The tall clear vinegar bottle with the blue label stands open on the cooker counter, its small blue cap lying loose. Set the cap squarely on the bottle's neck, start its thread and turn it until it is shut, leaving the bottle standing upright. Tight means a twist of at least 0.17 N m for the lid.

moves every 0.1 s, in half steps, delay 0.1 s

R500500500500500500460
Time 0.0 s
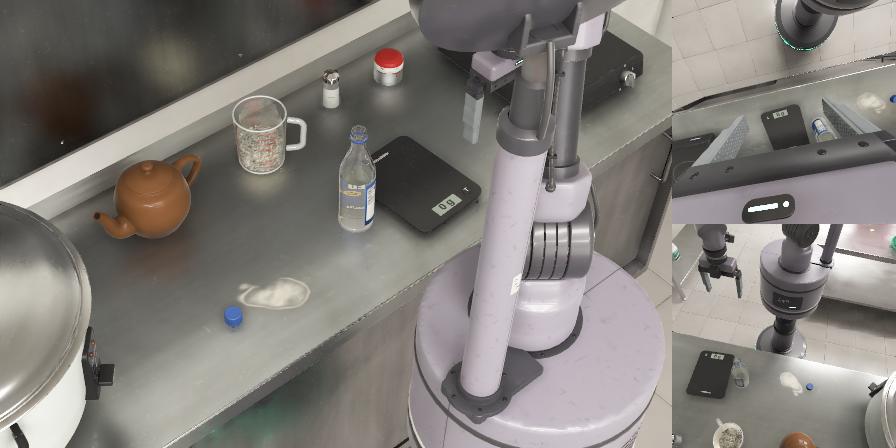C548 R569804580500600500424500435110e571688516

R484508496500496500460
R462522487500492500460
R437536478500484500462
R417544473500478500500
R407550468499474501500
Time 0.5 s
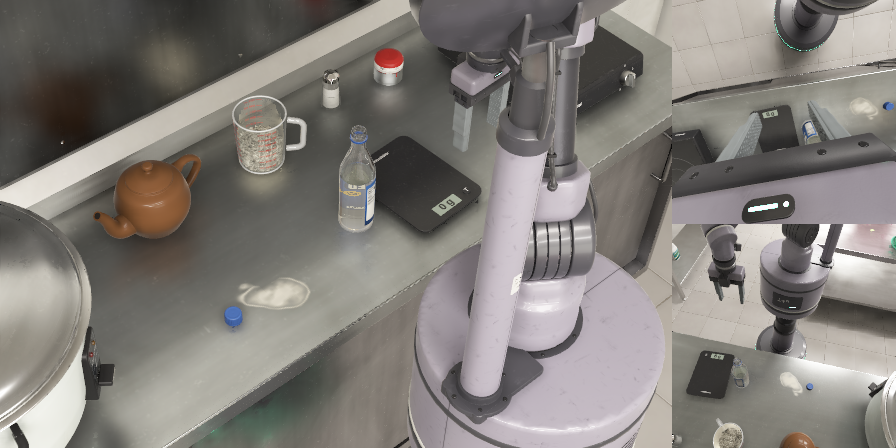C548 R557812575501600500431501427060e566689518

R404552468500472503500
R404550468500472503500
R405550467500474503500
R404552468500474503500
R404552468500474503500
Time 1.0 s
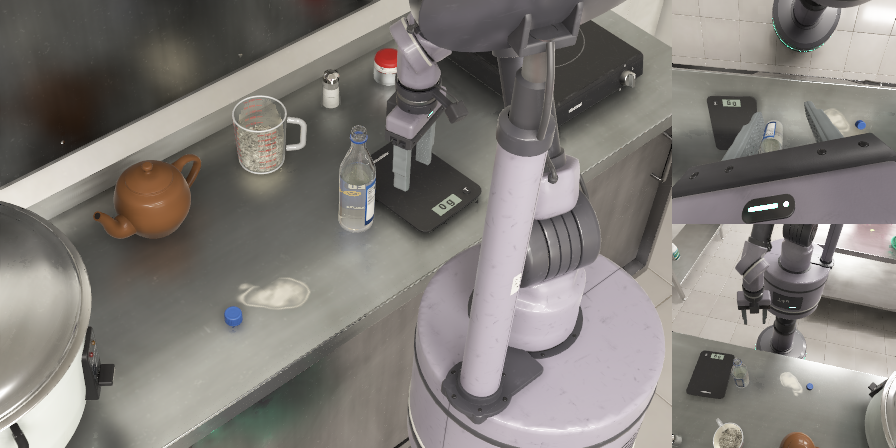C548 R531826567502600500452501412060e552694525

R404552468501472504500
R404550468500472506500
R404550468499474504500
R404552468500474503500
R404552468500472503500
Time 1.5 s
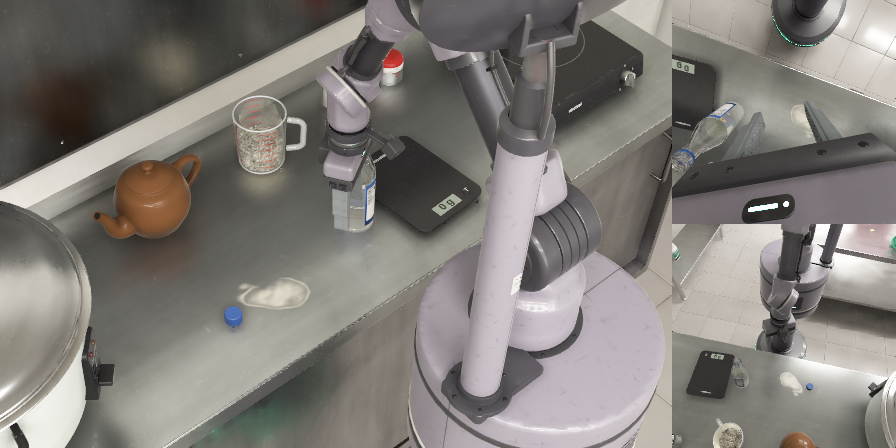C548 R505840558502600500475501403060e532704528

R404552468499472504500
R404552468499474504500
R403552470501474504500
R404552471501472504500
R405556470499472504500
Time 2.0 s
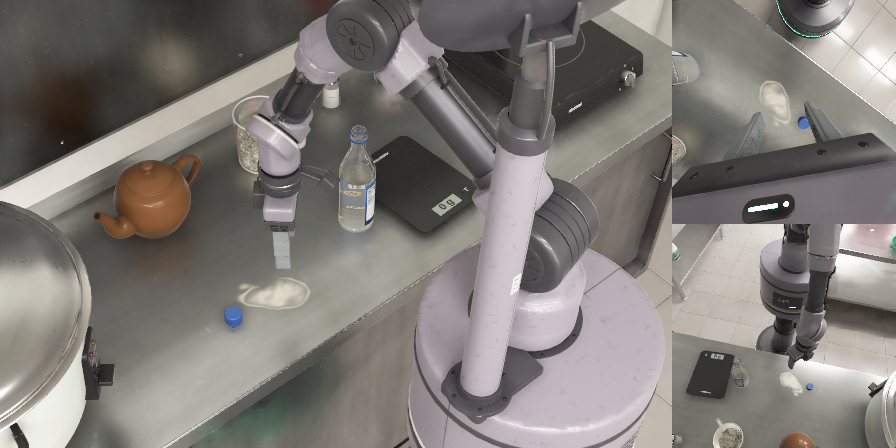C548 R479854550501600501501501400060e513719526

R414566473499478504500
R425578475500482503500
R445578481500488503500
R468568490
R486546497
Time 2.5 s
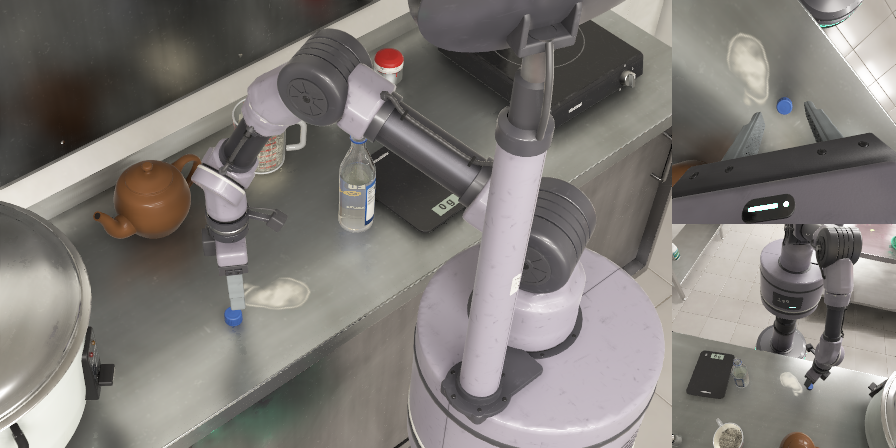C548 R462874544502600500515500401060e500739524

hold
R499504501
hold
hold
R499510501
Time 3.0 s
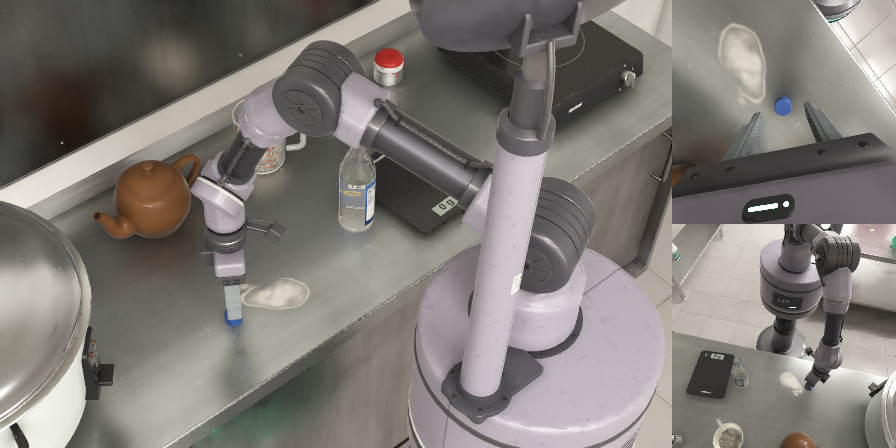C548 R462876544500600500515500401060e499741525

R497528503
R497542503
R499548501
R500542500
R500528500
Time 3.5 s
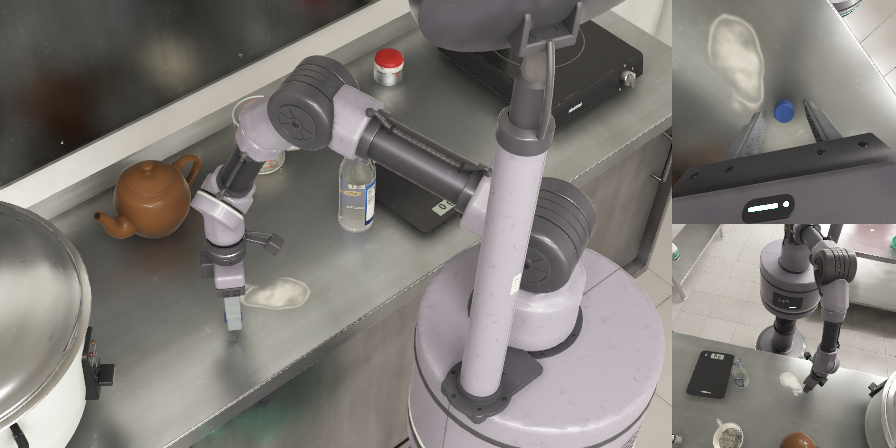C548 R461886544501600500515500401060e497750526

R500514500
hold
hold
R500500500501500501460
R500500500500500500460
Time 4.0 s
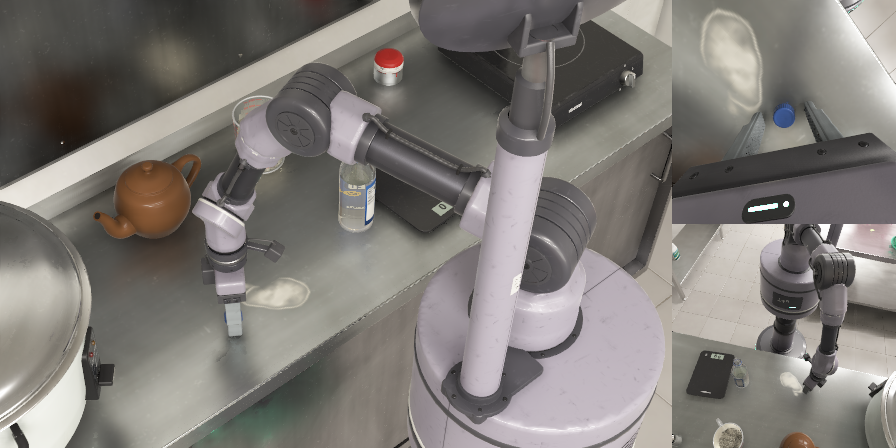C548 R461888544500600500514500401060e497751526

R500500500500500500460
R500500500500500500460
R500500500500500500466
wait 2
R500482500
R500456500
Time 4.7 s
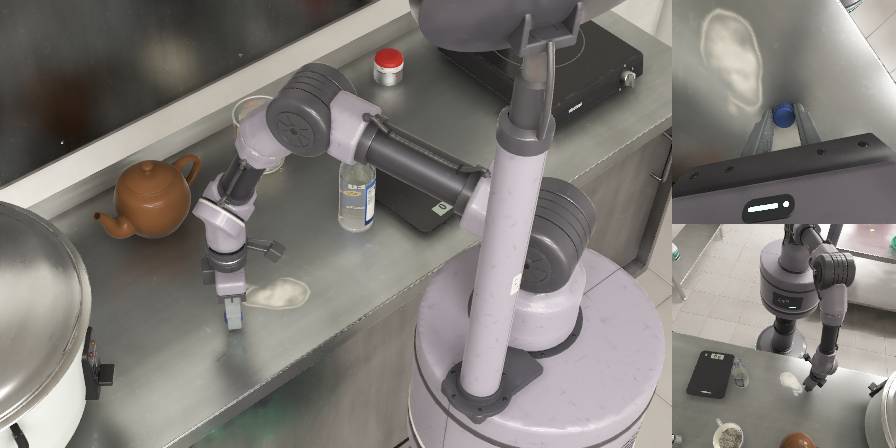C548 R461888544500600500514500401031e497750526

R500428500500496500500
R500406500499490501500
R500394500499484501500
R501392499499478501500
R503392503499474501500
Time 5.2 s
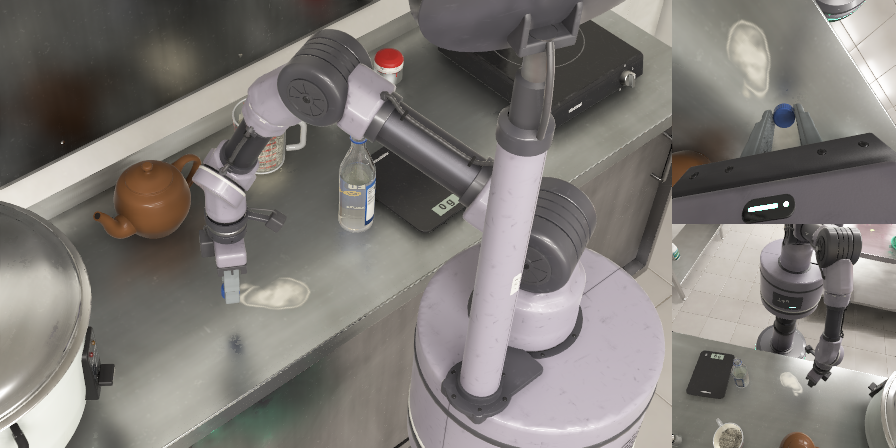C548 R461865545497600500523501403031e504729523

R507392510497472503500
R517396520496472501500
R527402530496472501500
R535410541496472501500
R546422553499472501500
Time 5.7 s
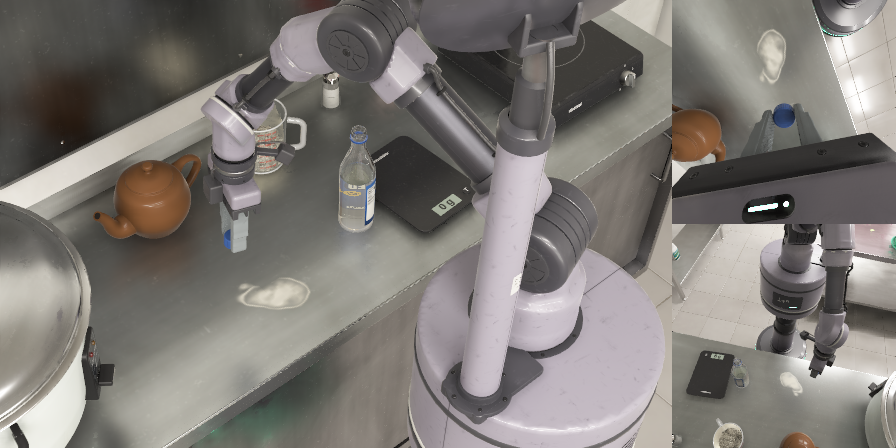C548 R465837550493600497548501412031e519710522

R558440564499472501500
R566456573496472501500
R569472578496472501500
R570484583499472501500
R572494581499472501500
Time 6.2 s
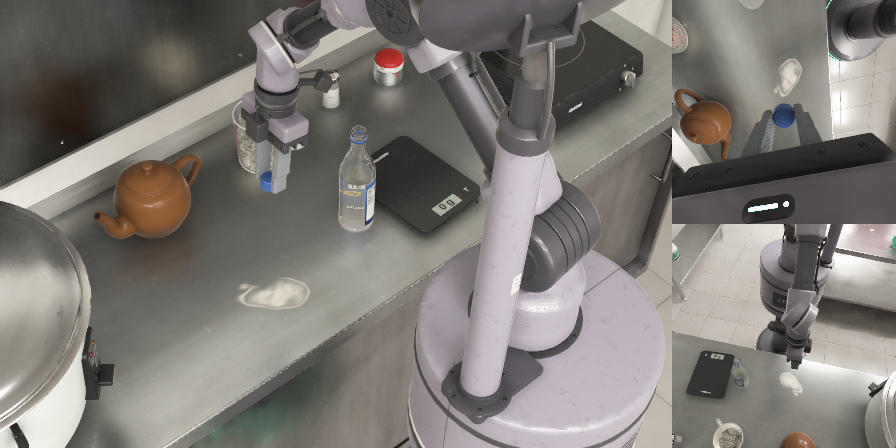C548 R482823568492599492569500428031e532705530

R573502583499474501500
R573504583499474501500
R573504583499472501500
R573504583497472500500
R573504583497472500500
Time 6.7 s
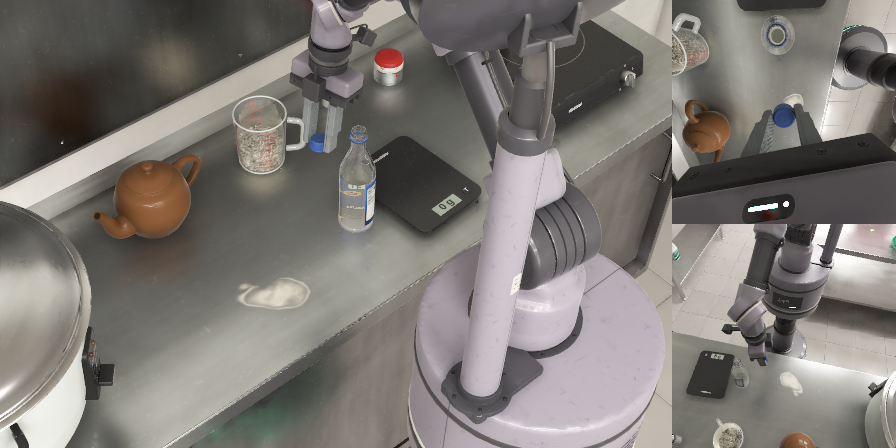C548 R502823590492599487585500448031e541711544

R565504571499476501500
R551502557499482501500
R534502537500488500500
hold
R503500503
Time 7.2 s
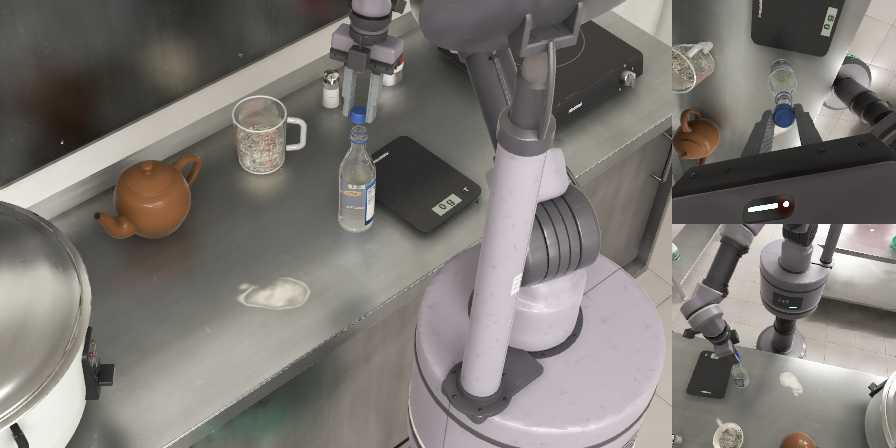C548 R515824605493598484593500463031e546717551

hold
hold
R499508501
R497520500
R499526499
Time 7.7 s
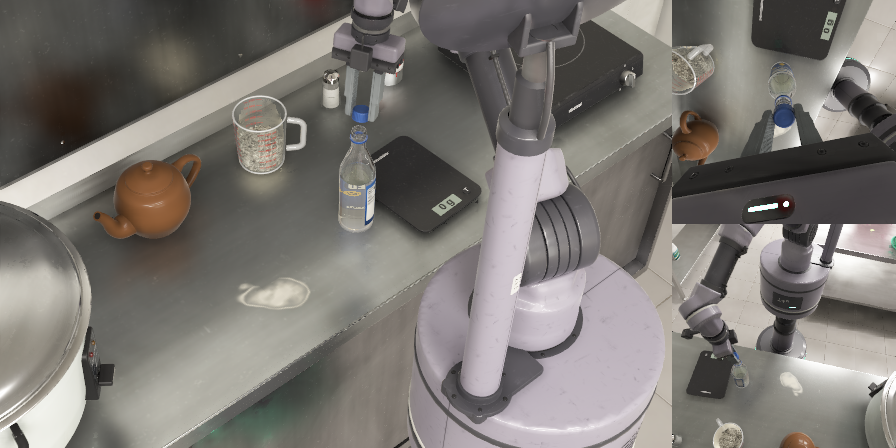C548 R515824605493599484593500463031e546718552

R500522500
R499514499
R499510496
R497506494
R497504494
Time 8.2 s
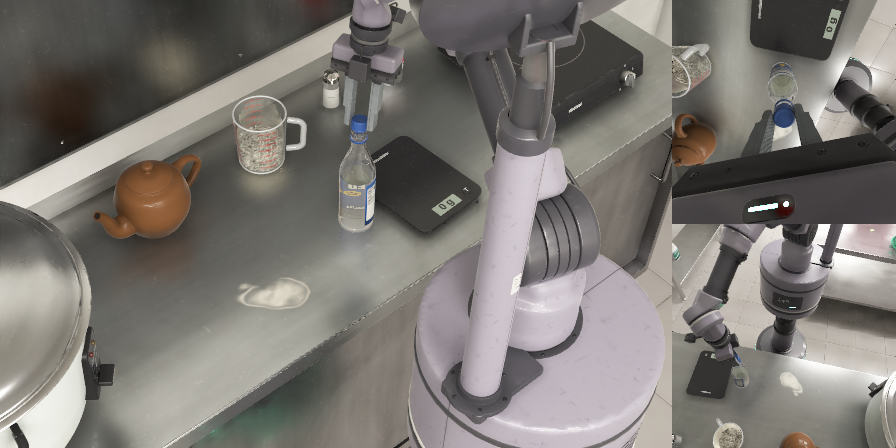C548 R515830604493599484593500463031e545720553

R497504494
R499506496504500499500
R500508497510500496500
R501508501517502492500
R501510501520502492500
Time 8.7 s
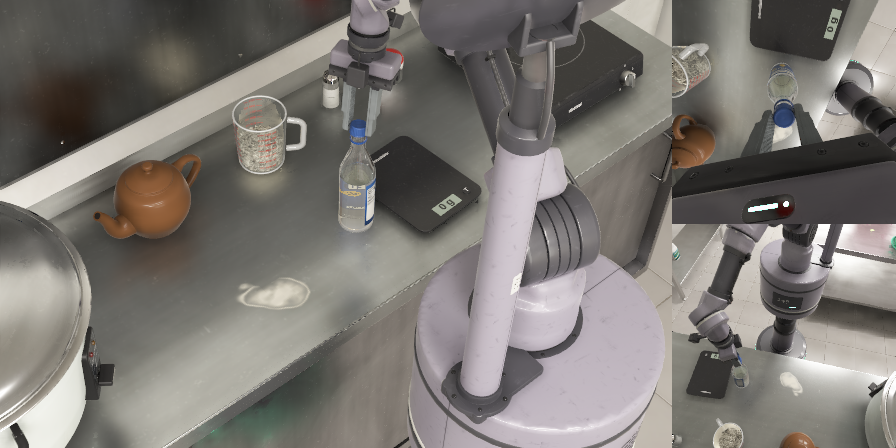C548 R514831603495599488593500463031e544718552

R500512500516500493500
R501508501510498496500
R500504500
R500504503501500499500
hold
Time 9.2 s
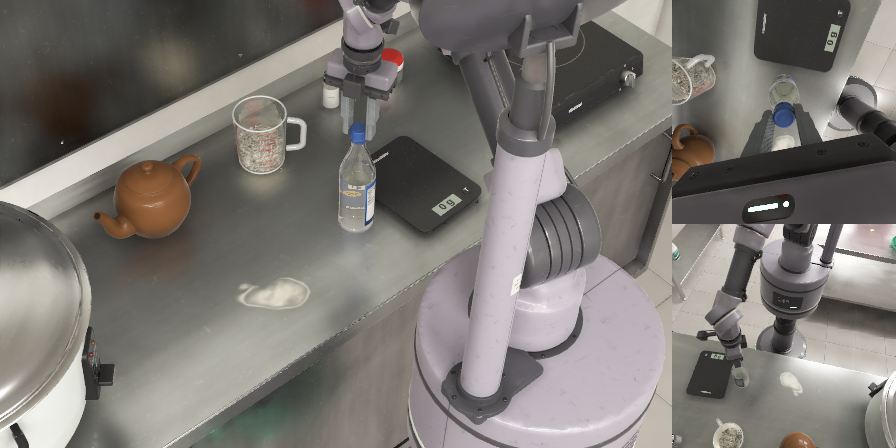C548 R514833604499600499593500463031e542715548

hold
R500504500503510500500
R501506501501526499500
R501508501501554499500
R501510501500586500500
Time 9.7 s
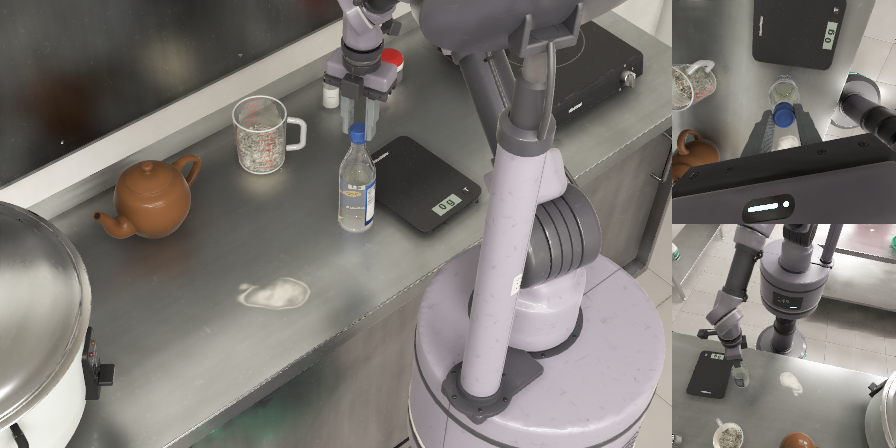C548 R514833604500600500587500450031e542715548

R501510501500604500500
R501512501499610499500
R500512500499610499500
R500514500500610500500
R501514501500610500500
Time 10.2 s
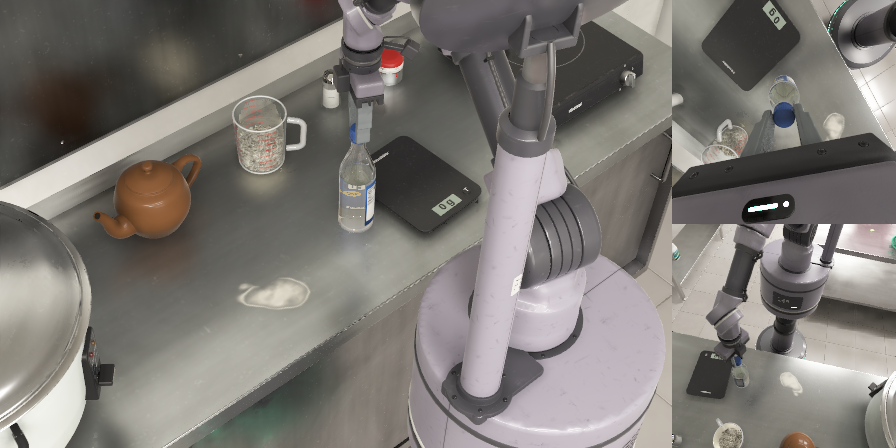C548 R514833604500600500506500400031e542715548

R501516501499610499500
R500516500499610499500
R500518500499608499500
R501518501500608500500
R501520501499610501500
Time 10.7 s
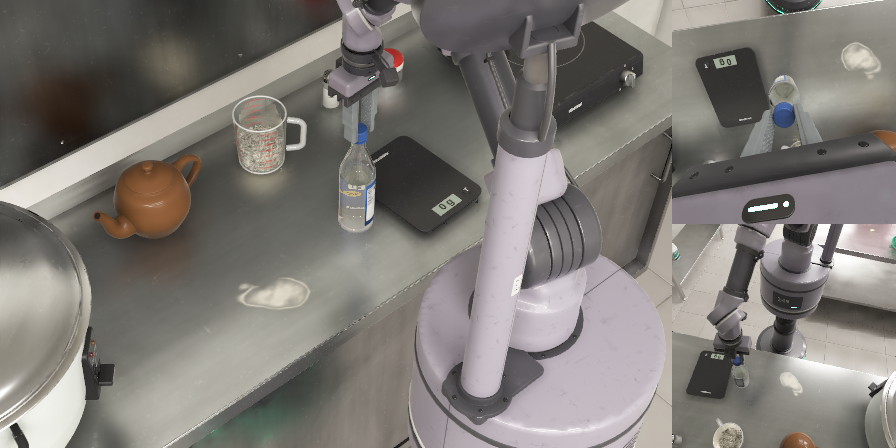C548 R514833603500600501418500443031e542715548

R501520501497610500500
R500522500499610499500
R500522500500610500500
R501524501499610501500
R500524503499610501500
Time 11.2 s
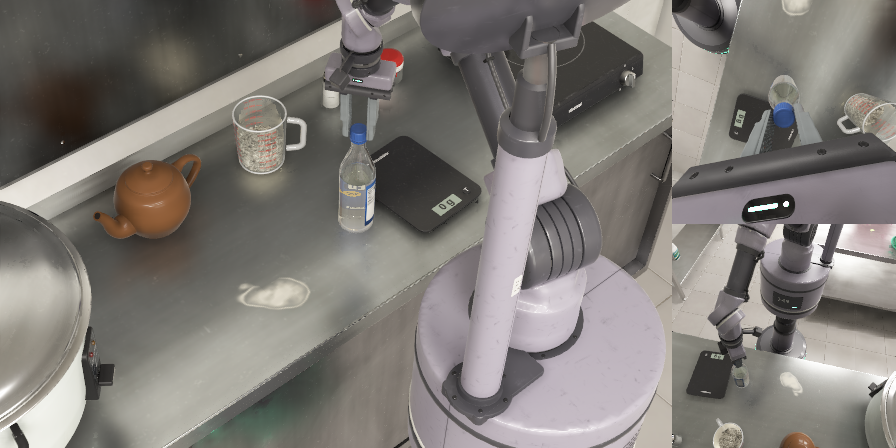C548 R514834603500600501409500542031e542715548

R500526500497610500500
R500526500499610499500
R501528501500608500500
R501528501499604501500
R501530501497598500500
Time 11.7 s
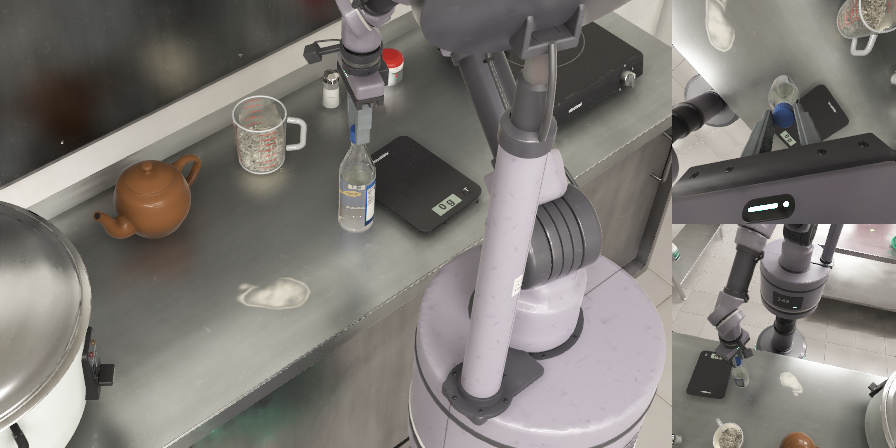C548 R514834603500600501488499599031e542716548

R501530501499588499500
R501530501499578499500
R500530500499566499500
R501528499499556499500
R501526499499538499500
